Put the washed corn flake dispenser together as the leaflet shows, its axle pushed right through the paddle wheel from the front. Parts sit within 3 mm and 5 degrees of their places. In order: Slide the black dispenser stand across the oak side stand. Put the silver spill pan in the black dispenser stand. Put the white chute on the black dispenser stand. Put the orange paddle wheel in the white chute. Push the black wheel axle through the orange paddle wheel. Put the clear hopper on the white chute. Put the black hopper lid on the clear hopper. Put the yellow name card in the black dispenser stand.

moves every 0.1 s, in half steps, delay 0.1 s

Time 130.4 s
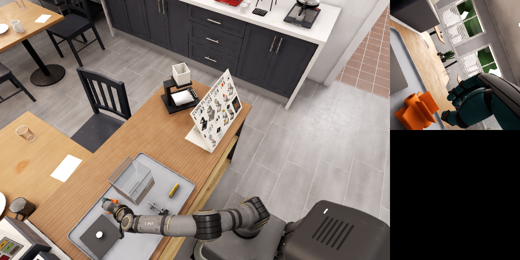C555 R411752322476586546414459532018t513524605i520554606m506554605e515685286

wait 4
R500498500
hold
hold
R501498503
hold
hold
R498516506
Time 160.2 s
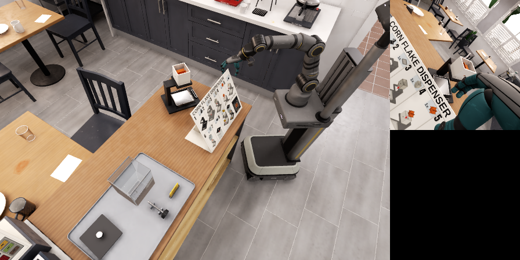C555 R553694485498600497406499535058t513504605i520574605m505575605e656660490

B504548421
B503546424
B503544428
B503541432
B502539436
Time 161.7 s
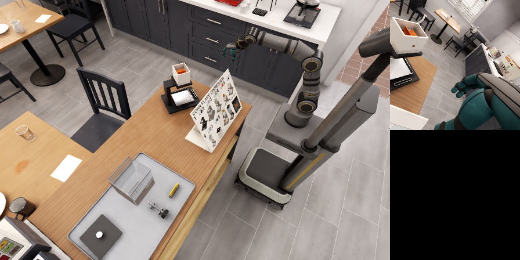C555 R555694513497600499438499578058t513504605i520574605m505575605e646660464

B499506500
B497512500
B496519500
B494526500
B493533500
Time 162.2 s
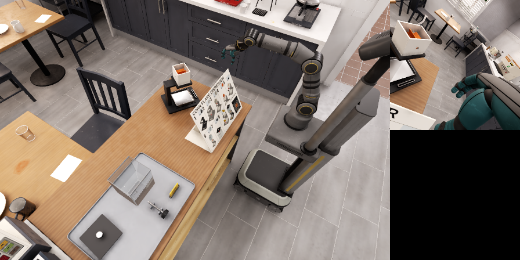C555 R552694506497600498438499578058t513504605i520574605m505575605e643660457

B492539500
B491545500
B489550499
B488554499
B487559500
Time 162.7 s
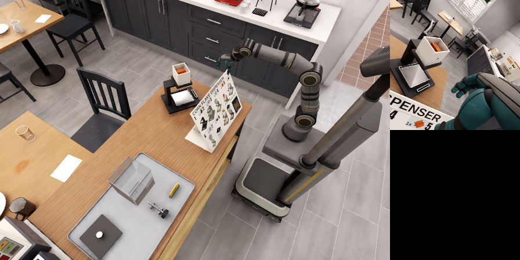C555 R544694483497600499438499578058t513504605i520574605m505575605e634660434

B487563500
B486566499
B486568499
B485570499
B485572499
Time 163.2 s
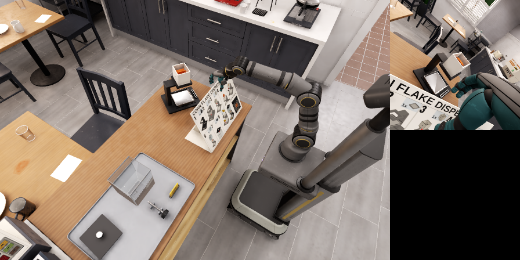C555 R531694449497600499438499578058t513504605i520574605m505575605e622660400

B484573499
B484572500
B485571500
B485570499
B486569499
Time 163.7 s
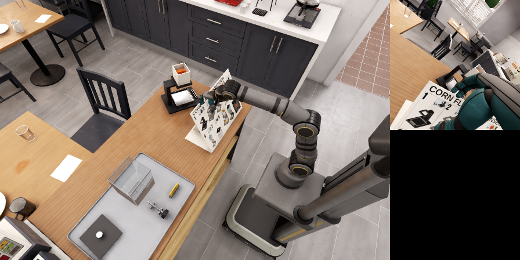C555 R517694413497600499438499579058t513504605i520574605m505575605e608660363

B486566500
B487562500
B487558499
B488554499
B490549499
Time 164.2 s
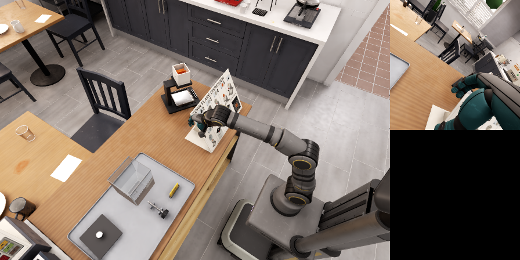C555 R506694382497600499438499579058t513504605i520574605m505575605e596660332

B491544500
B492538500
B493532500
B495525500
B496519500
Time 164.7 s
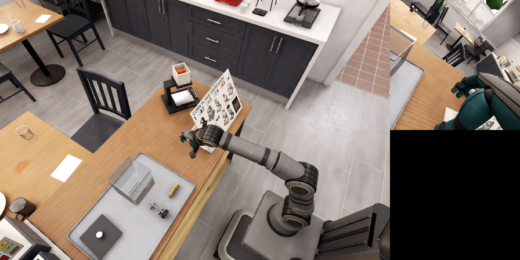C555 R498694363497600499438499579058t513504605i520574605m505575605e589660314

B497512500
hold
hold
hold
hold
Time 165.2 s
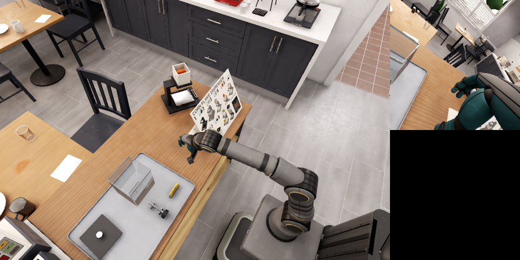C555 R498694361497600499438499579058t513504605i520574605m505575605e588660311

hold
hold
hold
R493516488498510503500
R487534477497520505500
R478556461494530508500
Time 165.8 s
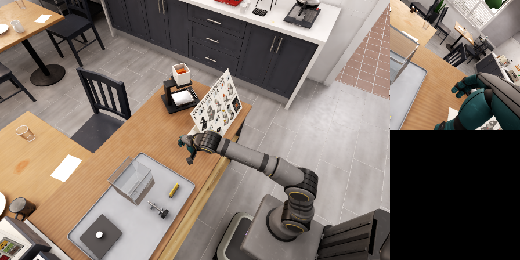C555 R496697359496600498442499582058t513504605i520574605m505575605e588660310

R471568452493538510500
R469576446492542512500
R468578443494544513500
R468578443496544514500
R469578441496544514500
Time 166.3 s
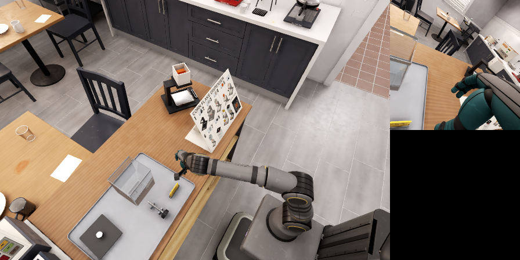C555 R490712348486599496469499595058t513504605i520574605m505575605e583662308

R469578441496544514500
R469578441497544515500
R468580443499544516500
R468580443500544514500
R468578443500544514500
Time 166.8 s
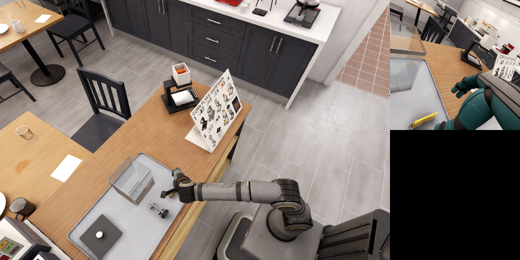C555 R482729335475597501501499600058t513504605i520574605m505575605e573667303

R469578441500544514500
R469578441502544516500
R469580441503544514500
R469578441503544514500
R470576444503542514500
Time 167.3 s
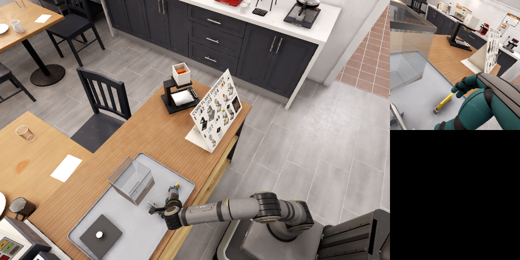C555 R475746323468594512534500594058t513504605i520574605m505575605e558679296

R474564452504536512500
R481550463503528509500
R489530476
R497514491
hold
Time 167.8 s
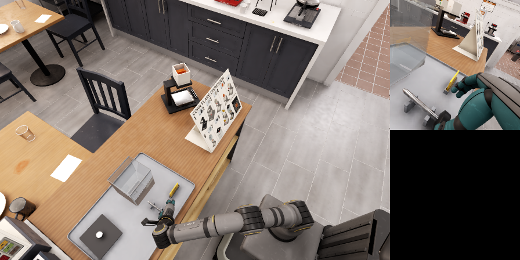C555 R471756315465592520551500586058t513504605i520574605m505575605e551691291

hold
R501498503500500500500
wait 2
R502510501504502508500
R503524499510504514500
R503544499512504518500
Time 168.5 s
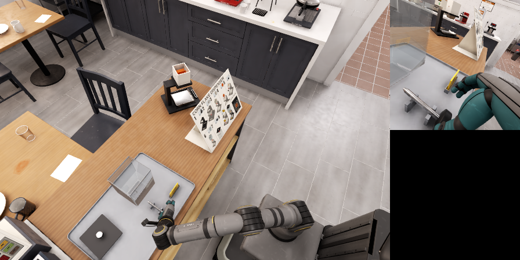C555 R471758315462590523551500586058t513504605i520574605m505575605e551691290

R504560501511504517500
R503560502
R502552501
R502532501
hold
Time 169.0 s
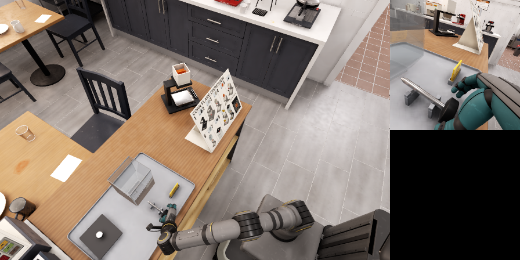C555 R471769315456586528553499585058t513504605i520574605m505575605e549695287

hold
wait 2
Rt500505500i500495500m500495500
hold
Rt500505500i500495500m500495500
Rt500504500i500495500m500495500
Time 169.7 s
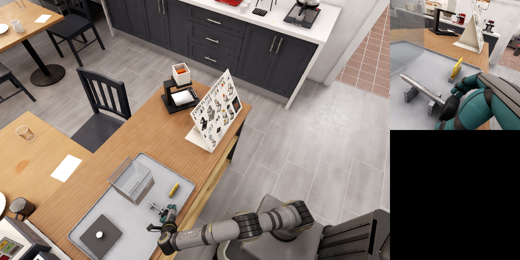C555 R471769315456586528553500585050t513508605i520570605m505571605e549696287

Rt500504500i500495500m500495500
Rt500504500i500495500m500495500
Rt500504500i500495500m500495500
Rt500504500i500495500m500498500
Rt500501500i500499500
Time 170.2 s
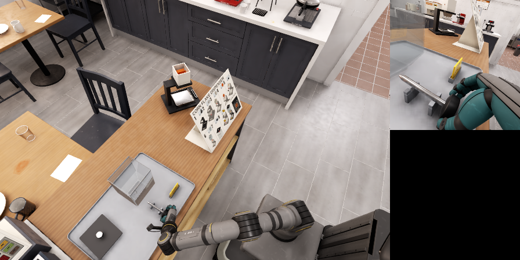C555 R471769315456586528553500585040t513511605i520564605m505565606e549696287

Rt500505499i500499499m500498499
Rt500507499i500498499m500497499
Ri500497500m500496499
R499490502498500499500
R499476502498500496500
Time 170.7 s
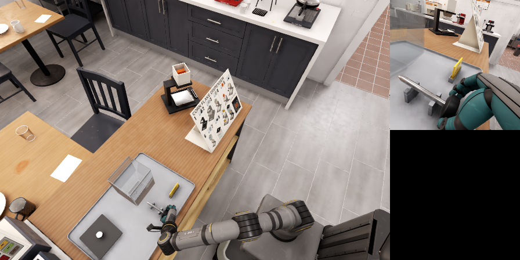C555 R471769315457586528553500585039t512512604i520563605m505565605e549695287

R499460502494500491500
R501450503489500483500
R499448504487500480500
R499454504487500480500
R498468503491500485500
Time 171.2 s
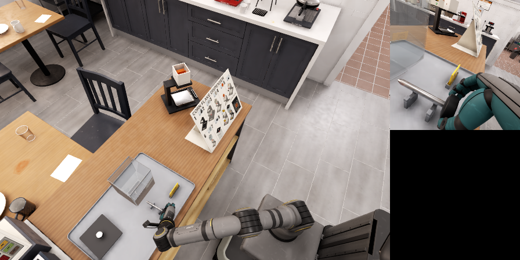C555 R471760315466592521553500585039t512512604i520563606m505564605e549694291

R499482502
hold
Rt502506499i499497499
hold
hold
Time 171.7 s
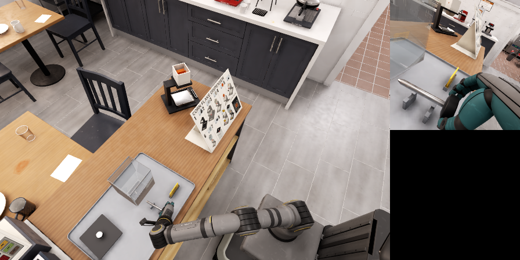C555 R471758315470593520553499585039t513512604i520563605m505564605e549695291

hold
hold
R503496502
hold
Rt499506500
hold
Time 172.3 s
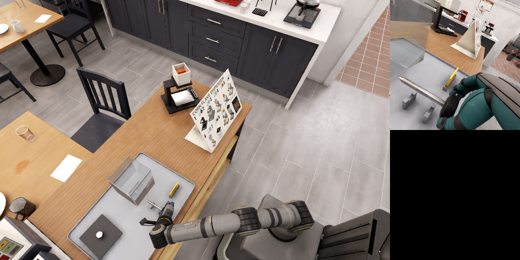C555 R471758315470593520553499585039t514512604i520563605m505564605e549695291

hold
R523480508500496500500
R547460516503492499500
R575436528503486499500
R588420537504484498500
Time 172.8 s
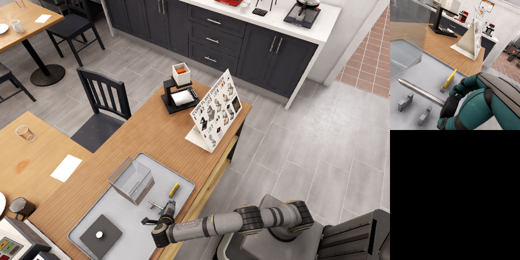C555 R475754317469593519550499586039t513512604i520563605m505564605e555684292

R592410546504482498500
R588406556504482498500
R580402567504480498500
R570400575507480497500
R558400583507480497500
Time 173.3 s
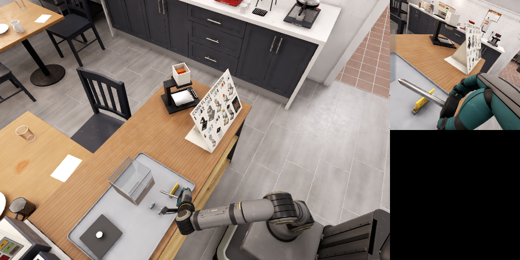C555 R494735327467593518538496593039t512512604i520563605m505564605e577664297

R547400589507482497500
R533402596506482499500
R523402599506482499500
R510406605506480499500
R502408606506480499500
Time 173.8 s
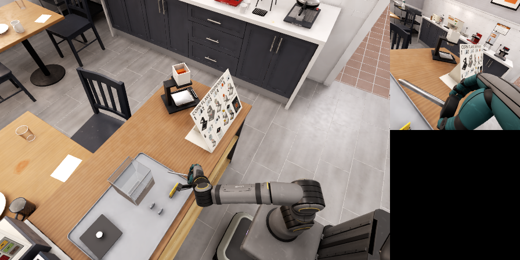C555 R502714346466592517524491597039t512512604i520563605m505564605e591659303

R492412610506482499500
R484418607506482502500
R482430593506484502500t501507500
R484446576504486501500
R489466546
